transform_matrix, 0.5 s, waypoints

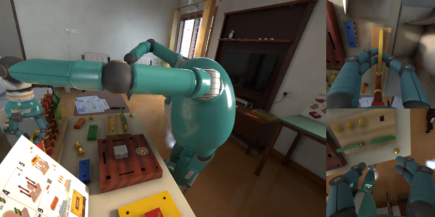R 385 -176 204, 0 0 -100, 14 -99 0, 67, tips 0 -43 145, 12 42 146, -12 41 146. L 630 339 192, -1 0 -100, 93 37 0, 3, tips 0 9 145, 12 -11 147, -12 -11 147. Base. Camera 241 795 539, -9 -92 -38, -99 5 12
right matrix: 0.990 0.144 -0.005 0.385 0.144 -0.990 -0.001 -0.176 -0.005 0.001 -1.000 0.204; gripper: 0.067; thumb: 0.000 -0.043 0.145; index: 0.012 0.042 0.146; middle: -0.012 0.041 0.146
left matrix: -0.373 0.928 -0.005 0.630 0.928 0.373 0.001 0.339 0.003 -0.004 -1.000 0.192; gripper: 0.003; thumb: 0.000 0.009 0.145; index: 0.012 -0.011 0.147; middle: -0.012 -0.011 0.147
base: 0.000 0.000 0.000

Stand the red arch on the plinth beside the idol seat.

right matrix: 0.990 0.144 -0.004 0.384 0.144 -0.990 -0.001 -0.176 -0.004 0.000 -1.000 0.204; gripper: 0.068; index: 0.012 0.042 0.147; middle: -0.012 0.042 0.147
left matrix: -0.373 0.928 -0.004 0.578 0.928 0.373 0.001 0.319 0.002 -0.003 -1.000 0.254; gripper: 0.000; thumb: 0.000 -0.006 0.138; index: 0.012 0.001 0.142; middle: -0.012 0.001 0.142
